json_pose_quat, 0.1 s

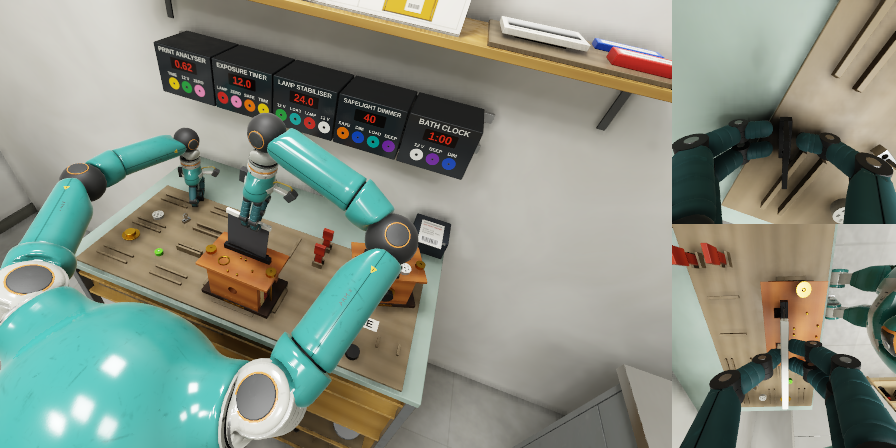R 421 -28 262, 0 13 -99, -100 -2 0, 3, tips 0 -10 146, 12 11 146, -12 10 147. L 655 329 8, 0 0 -100, -89 -45 0, 22, tips 0 20 129, 12 -19 130, -12 -19 131. Base. Camera -101 -327 823, 72 15 -68, 32 -94 13
{"right": {"position": [0.421, -0.028, 0.262], "rotation": [0.045, -0.713, 0.699, 0.044], "gripper": 0.003, "thumb": [0.000, -0.010, 0.146], "index": [0.012, 0.011, 0.146], "middle": [-0.012, 0.010, 0.147]}, "left": {"position": [0.655, 0.329, 0.008], "rotation": [0.001, -0.851, 0.525, -0.002], "gripper": 0.022, "thumb": [0.000, 0.020, 0.129], "index": [0.012, -0.019, 0.130], "middle": [-0.012, -0.019, 0.131]}, "base": [0.000, 0.000, 0.000]}

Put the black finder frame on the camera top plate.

{"right": {"position": [0.420, -0.031, 0.260], "rotation": [0.035, -0.713, 0.699, 0.035], "gripper": 0.000, "thumb": [0.000, -0.001, 0.142], "index": [0.012, 0.006, 0.144], "middle": [-0.012, 0.002, 0.144]}, "left": {"position": [0.655, 0.329, 0.007], "rotation": [0.001, -0.851, 0.525, -0.001], "thumb": [0.000, 0.021, 0.130]}}
